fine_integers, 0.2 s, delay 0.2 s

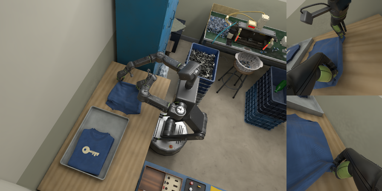R 655 -109 850, 0 0 -100, 84 54 0, 1, tips 15 41 123, 16 59 126, 4 56 126, -13 49 121, -28 50 110. L 449 -99 854, 7 -12 -99, -88 -47 0, 0, tips 17 -47 122, 17 -60 126, 4 -55 125, -13 -51 121, -27 -52 109. Base. Camera 234 1026 2490, 8 -53 -84, -95 -28 9
65453,-10934,84968,15040,27541,-10,123,1473,4112,12333,1618,5881,12618,419,5590,12629,-1275,4898,12140,-2799,5046,10955,44936,-9890,85365,26244,-15821,1850,0,1713,-4652,12210,1655,-6033,12624,435,-5531,12504,-1284,-5064,12136,-2740,-5240,10935,0,0,0

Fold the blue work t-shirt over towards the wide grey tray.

65481,-12061,83719,15072,27524,-18,0,1935,7179,10748,1927,3682,11741,434,4417,12086,-1276,4940,12142,-2792,5042,10955,44856,-11028,84080,26223,-15811,2009,0,1935,-7144,10864,1951,-3837,11764,452,-4752,12110,-1284,-5058,12136,-2732,-5237,10936,-10,-11,-1
